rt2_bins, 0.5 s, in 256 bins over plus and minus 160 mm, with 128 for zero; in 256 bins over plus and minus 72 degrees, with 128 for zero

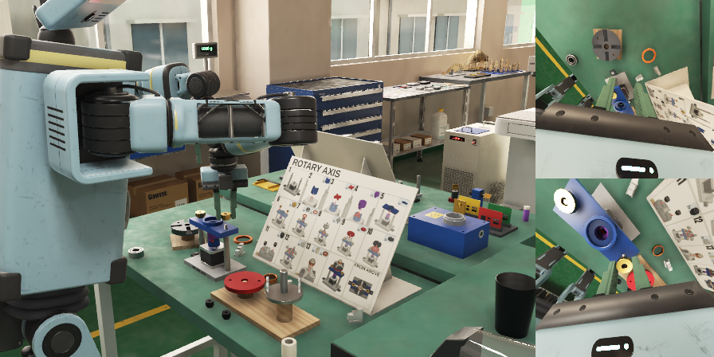R 375 -62 167, 0 0 -100, 87 -50 0, 26. L 454 129 260, 0 1 -100, 79 -62 0, 33. Base. Camera -389 -1135 643, 62 73 -28, 76 -65 -2

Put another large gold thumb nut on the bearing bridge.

0 128 130 124 128 128 128 255 128 128 128 128 128 128 180 128 128 128
